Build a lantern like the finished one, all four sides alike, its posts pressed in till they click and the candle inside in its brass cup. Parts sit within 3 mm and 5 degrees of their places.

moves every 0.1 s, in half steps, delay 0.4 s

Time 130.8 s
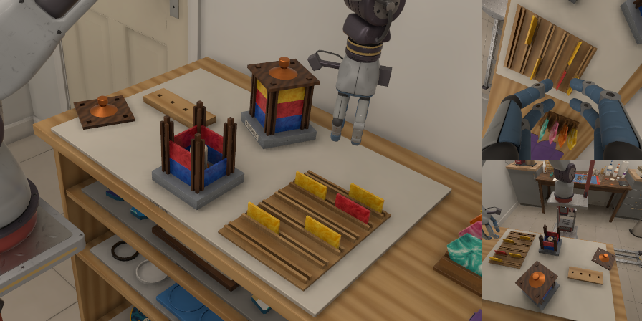C535 R557634476500600500531500595025t519480646i518521646m482520646r482480646e478525448

R504588498500532500500
R501566498501522498500
R500544500501512498500
R499522502
hold
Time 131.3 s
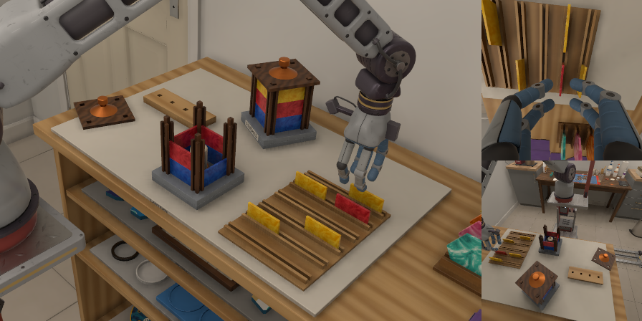C535 R564659474499600500561501579025t519480646i518521646m482520646r482480646e491540449

hold
hold
R500514500t500501500i500499500m500499500r500501500
R500528500t500504500i500495500m500496500r500505500
R500532500
R500524500t500504500i500495500m500496500r500505500
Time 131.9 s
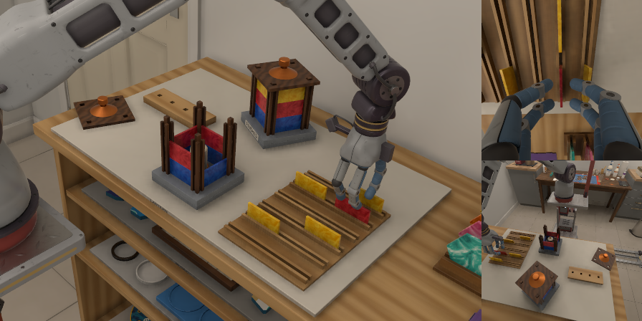C535 R564667474500600500567500574025t519480646i518521646m482520646r482480646e494545450

R500514500t500504500i500495500m500495500r500505500
R500506500t500504500i500495500r500505500
Rt500504500i500495500m500495500r500505500
Rt500504500i500495500m500495500r500505500
Rt500504500i500495500m500495500r500505500
